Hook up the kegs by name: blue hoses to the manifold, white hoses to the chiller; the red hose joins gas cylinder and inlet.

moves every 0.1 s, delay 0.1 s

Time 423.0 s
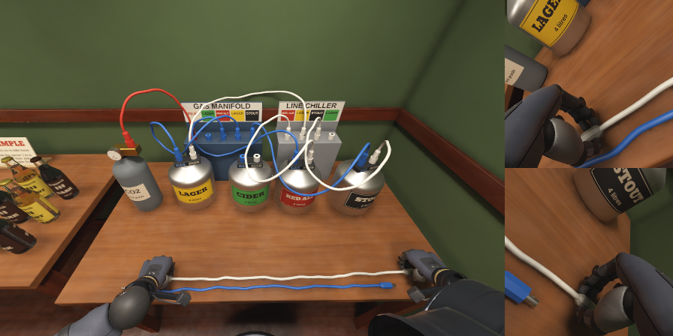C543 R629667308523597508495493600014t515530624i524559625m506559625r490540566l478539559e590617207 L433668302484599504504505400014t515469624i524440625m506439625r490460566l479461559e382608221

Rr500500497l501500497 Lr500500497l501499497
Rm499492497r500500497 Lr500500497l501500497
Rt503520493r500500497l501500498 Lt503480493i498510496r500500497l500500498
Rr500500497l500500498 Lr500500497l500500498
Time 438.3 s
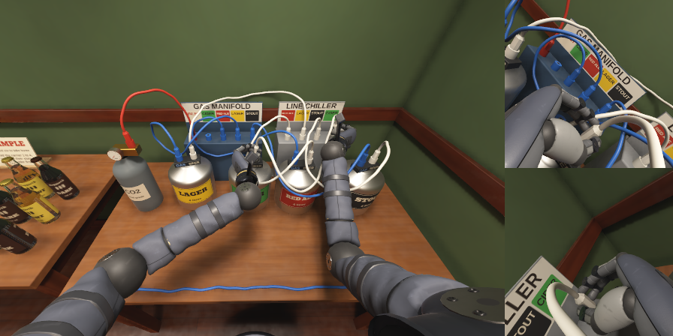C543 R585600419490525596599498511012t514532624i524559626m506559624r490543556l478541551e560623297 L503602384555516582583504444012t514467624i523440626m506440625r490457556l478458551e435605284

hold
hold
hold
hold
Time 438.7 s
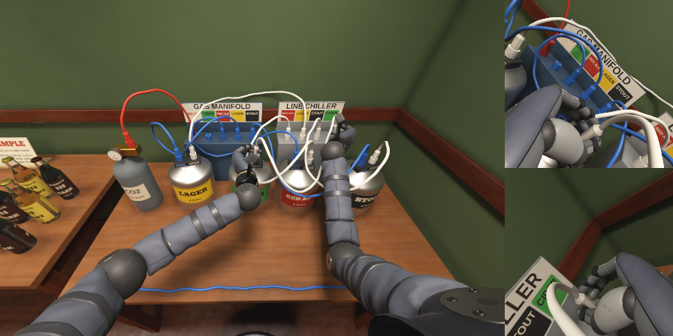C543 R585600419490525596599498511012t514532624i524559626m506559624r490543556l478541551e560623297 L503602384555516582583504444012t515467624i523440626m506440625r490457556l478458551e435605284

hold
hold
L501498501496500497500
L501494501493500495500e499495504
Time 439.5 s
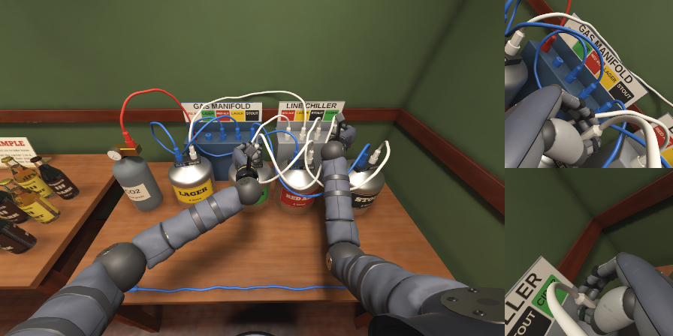C543 R585600419490525596599498511012t514532624i524559626m506559624r490543556l478541551e560623297 L504600385555518581583497444012t514467624i523440626m506440625r490457556l478458551e435602286

Ri497487495m500492497 L500505501e499498501
L500505500
L501504500
hold
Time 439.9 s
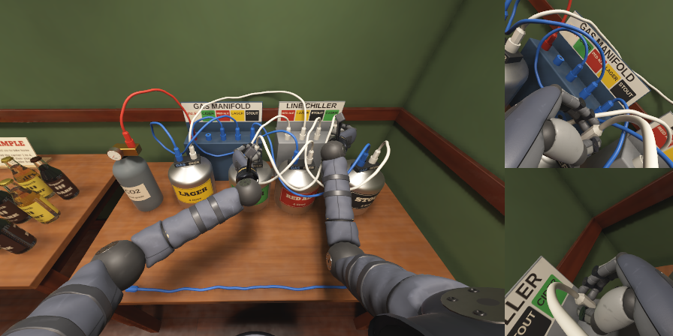C543 R585600419490525596599498511012t514532624i524559626m506559625r490543556l478541551e560623297 L504602385555518581583497444012t514467624i523440626m506439625r490457556l478458551e434601287

L500501500
hold
Ri498486495 Lt503476491
R501504501t504535484i497480491m499485493 L500503501t505463482i497520491m499518491
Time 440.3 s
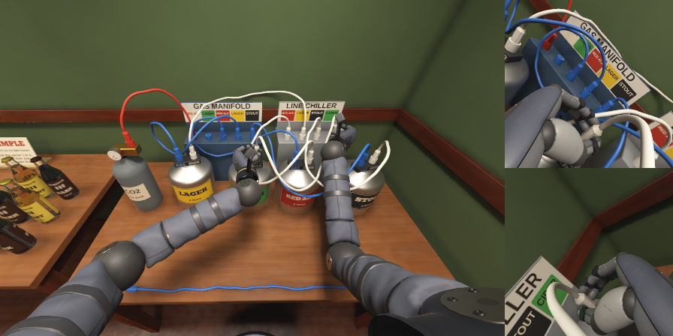C543 R585600419490525596599498511012t514532624i523559626m506559625r490543556l478541551e560623297 L504603385555518581583497444012t514467624i523440626m506440625r490457556l478458551e434601287

R500506501t506543476i495476488m498481490 L501508501t507456474i496525488m499522487
R500508501m498481490 L502510501t507455474e501500500
R500509502t506545475i492477489m496479490e506501498 L502511501499500500500e500497502
R501509503m494479489e508501499 L502511502i495525488m499522488e500498502
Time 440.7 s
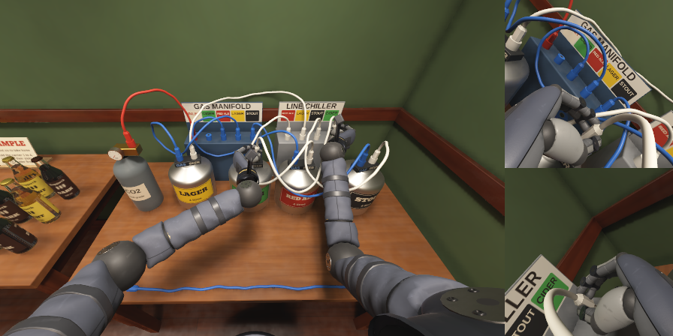C543 R585601419490524596599498511010t514533624i527556625m510559624r490543556l478541551e560623297 L504604386555517581583497444011t516466624i524441626m506440625r490457556l478458551e435601287

Rt508544475
hold
Ri494475488m497478488
hold
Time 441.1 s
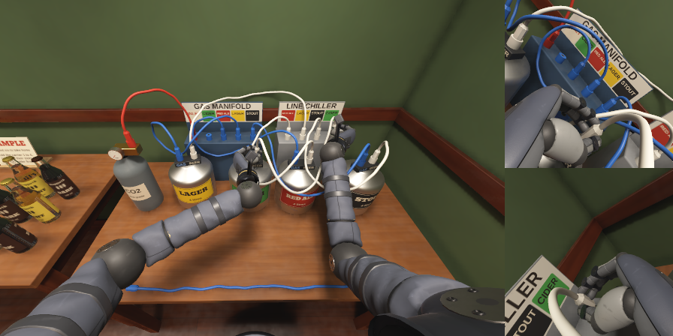C542 R585600419490524597599497511010t513534624i524558625m508560625r490543556l478541551e562623297 L504604386555517582583497444011t515466624i524441626m504440625r490457556l478458551e435600288

R502506503
R502497503
R502493503
R502494502
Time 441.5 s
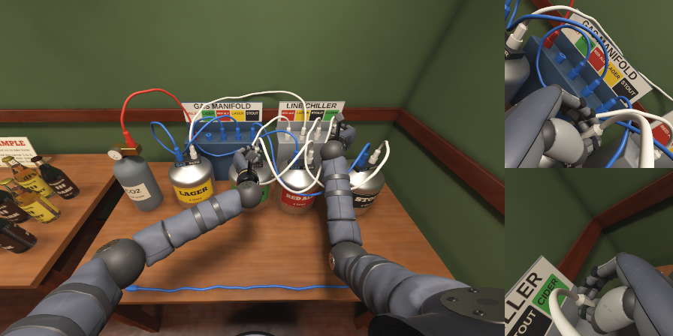C543 R585600419490525596599498511010t512533624i525557626m507559625r490543556l478541551e562623298 L504604386555517581583497444011t515466624i524441626m504440625r490457556l478458551e435600288

R502499501t510544475
R502502501
R501504501
R500506501t511544474
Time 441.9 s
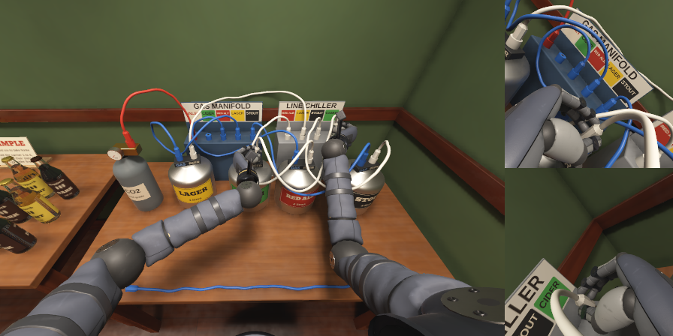C543 R586598419490525596599498511010t512533624i525557626m507559625r490543556l478541551e562622298 L504605386555518581583497444011t515466624i524441626m504440625r490457556l478458551e435600288

R500506501
hold
hold
hold
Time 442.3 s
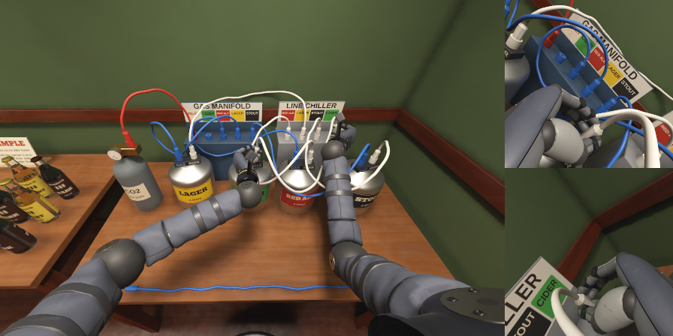C543 R586600419490525596599498511010t513533624i525557626m507559625r490543556l478541551e562623297 L504605386555518581583497444011t515466624i524441626m504440625r490457556l478458551e435600288

hold
R500498502
R500494502t511544474m497477487
hold
R500499502
R500502502
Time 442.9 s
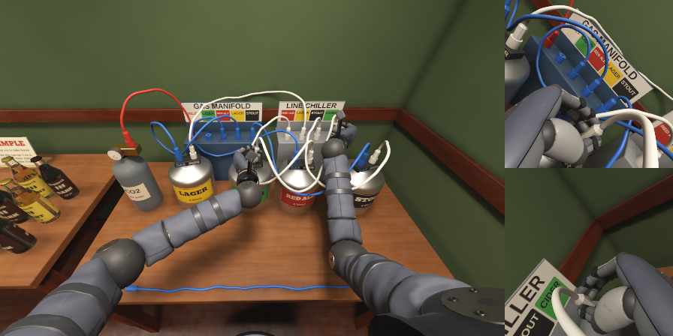C543 R585598419490525596599498511010t514533624i525557626m507559625r490543556l478541551e562622298 L504605386555518581583497444011t515466624i524441626m504440625r490457556l478458551e435600288

R500504502
R501506501
R501507501
hold
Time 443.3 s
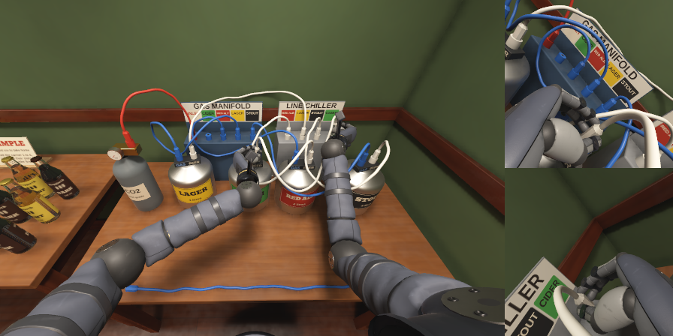C543 R585599419490525596599498511010t515533624i525558626m507558625r490543556l478541551e561622298 L504605386555518581583497444011t515466624i524441626m504440625r490457556l478458551e435600288

hold
hold
hold
R500502502
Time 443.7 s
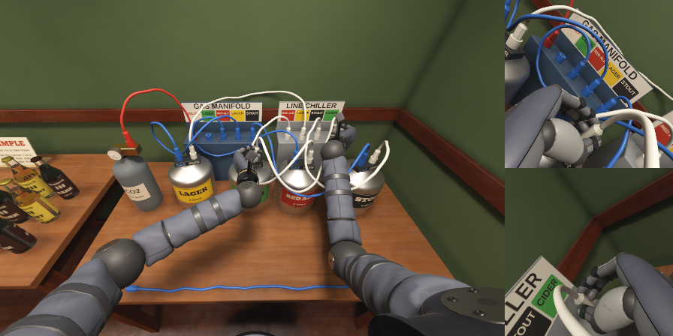C543 R585600419490525596599498511010t515533624i525558626m507558625r490543556l478541551e561623298 L504605386555518581583497444011t515466624i524441626m504440625r490457556l478458551e435600288

R500503503
R500504503t510544474i493474487m498479488
hold
hold
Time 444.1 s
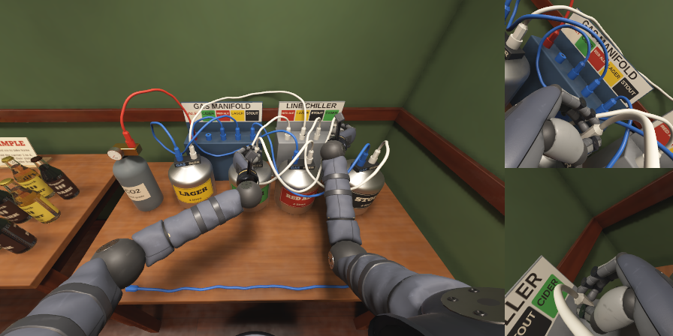C543 R585600420490525596599498511010t516533624i525558626m505558625r490543556l478541551e561622298 L504605386555518581583497444011t515466624i524441626m504440625r490457556l478458551e435600288

Ri493473486m500481489
hold
R501505502
R500508502
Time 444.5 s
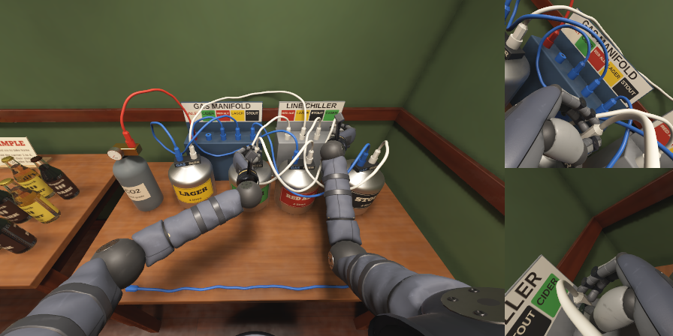C543 R585600420490525596599498511010t518533624i525559626m506557625r490543556l478541551e561622298 L504605386555518581583497444011t515466624i524441626m504440625r490457556l478458551e435600288

R500510502
R499512503t505543475i493472485
hold
R499511503
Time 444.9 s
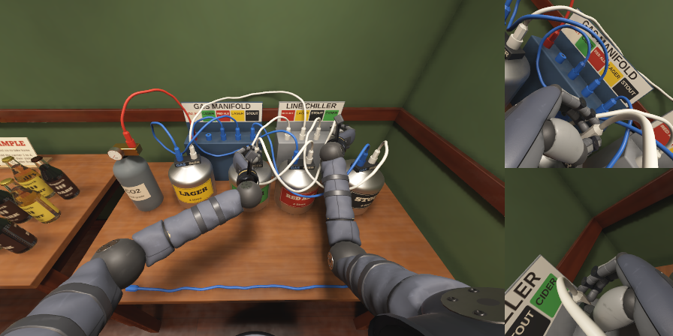C542 R585601420490524597599497510010t520534624i525560626m506557625r490543556l478541551e561623298 L504605386555518582583497444011t515466624i524441626m504440625r490457556l478458551e435600288

hold
Rt502543476
hold
R500507502
R500502502
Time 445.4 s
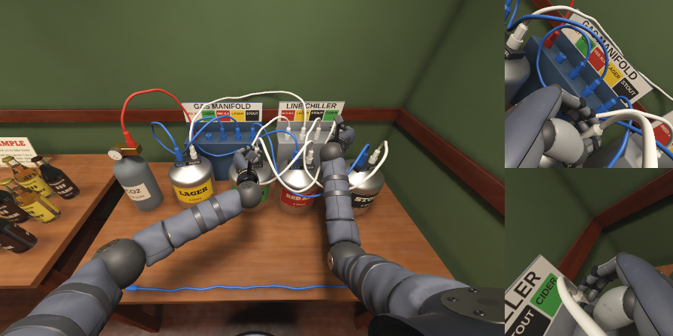C542 R585601420490523597599498510010t519534624i526560626m506557625r490543556l478541551e561623298 L504605386555518582583497444011t515466624i524441626m504440625r490457556l478458551e435600288

R501498502
R501496502e505498502
R501496501e505498501
hold
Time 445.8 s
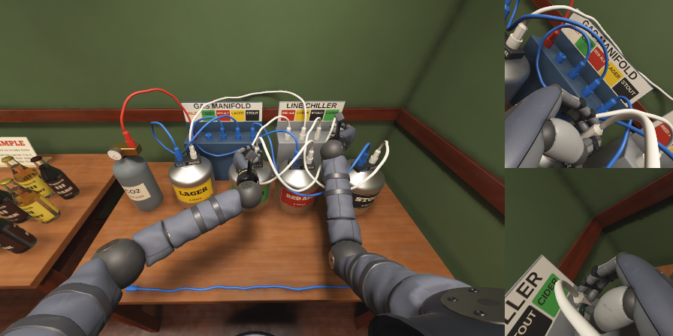C543 R585600420490525596599498511010t517534624i525559626m506558625r490543556l478541551e562622298 L504604386555518581583497444011t515466624i524441626m504440625r490457556l478458551e435600287

hold
hold
hold
Rt505542476
R501500501
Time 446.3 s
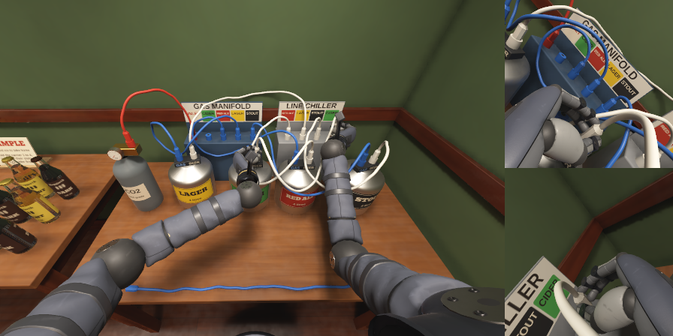C543 R585599420490525596599498511010t516534624i525559626m506558625r490543556l478541551e562622298 L504605386555518581583497444011t515466624i524441626m504440625r490457556l478458551e435600287

hold
hold
Rt508541475i494476488m498480488
Rt507529481i496484492m499484491
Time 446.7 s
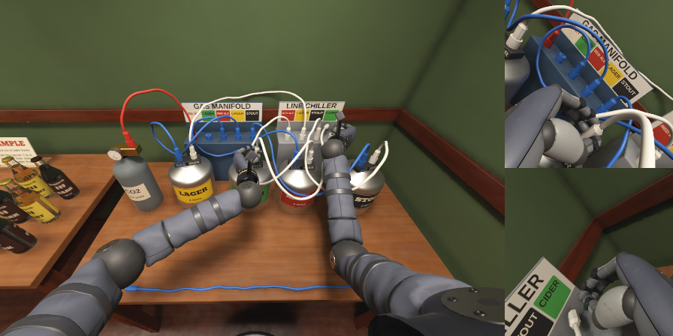C543 R585599419490525596599498511000t514548619i523549622m506552622r490543556l478541551e562622298 L504605386555518581583497444011t515466624i524441626m504440625r490457556l478458551e435600287

Rt501490506i501505503m500503503r500498507l501498506
Rt501493505i501501502m500500503r500498510l501498509
Rt501496504m501499502
Rt501505499i499497499m500497499r500500503l500500503
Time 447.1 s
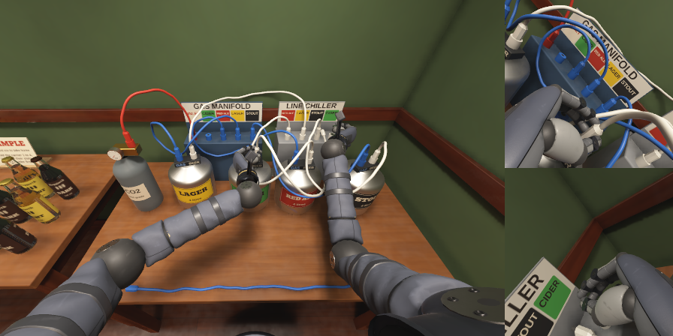C543 R585599420490525596599498511000t515543623i524552625m506553625r490540564l479539558e562622298 L504605386555518581583497444011t515466624i524441626m504440625r490457556l478458551e435600287

Rt503522490i497489495m499490494r500500498l500500498
Rt502514494i498492497m499493496r500500497l501500497
Rt501503499i499497499m500498499r500500497
Rt500500501i499498500m501500500r500500497l501501497
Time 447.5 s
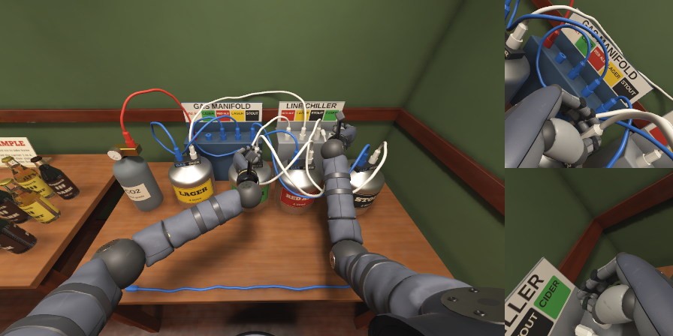C543 R585599420490525596599498511000t515546623i524552625m505551624r490541563l479539557e562622298 L504605386555518581583497444011t515466624i524441626m504440625r490457556l478458551e435600287

Rr500500497l500500498
Rl500500498
Rm500498499r500501499l500501499
Rt500502499l500501500 L502505500t507453471i494527487m500524487
Lt507452470m500524486
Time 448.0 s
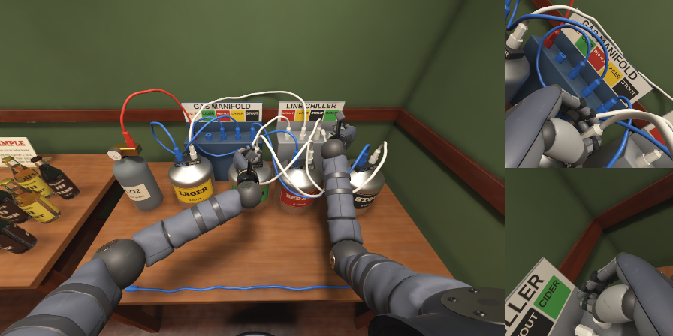C543 R585599419490525596599498511000t515544624i524552626m506553625r490541560l479540554e562622298 L504605386555518581583497444011t515466624i524441626m504440625r490457556l478458551e435600287

R501501501 L501504500i494528486m499525486
Rt500502499
hold
L500500501
